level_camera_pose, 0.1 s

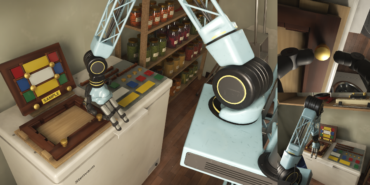R -152 732 820, 0 100 0, 87 0 -50, 31, tips 0 -28 158, 30 125 157, 0 26 160, -30 125 157. Base. Camera 1649, 2 58 81, 100 -4 0
R462683455500600500587500450031t500500500i500500500m500500500r500500500 B500500500

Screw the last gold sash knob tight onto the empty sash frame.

R462683455500600500596500472032r500500501
